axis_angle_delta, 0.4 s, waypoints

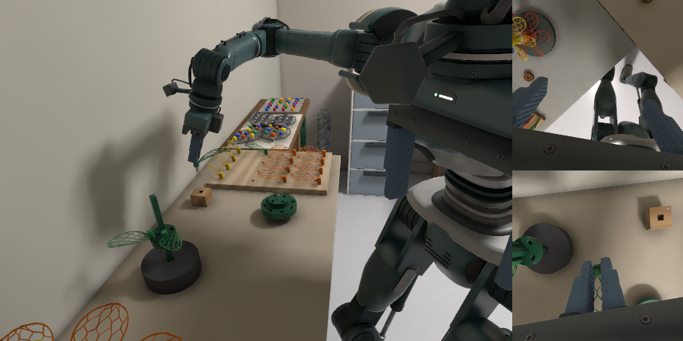R 469 -305 211, 31 -15 -94, -42 -91 1, 9. L 312 236 345, 0 0 -100, -1 -100 0, 110. Base. Camera 512 404 518, -23 -86 -46, -95 30 -9

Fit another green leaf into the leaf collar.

right position: 5.8 8.7 -1.7; rotation: 0.01 0.02 1.00 35.8; gripper: 0.7
left position: 0.0 0.0 0.0
base: 0.0 0.0 0.0
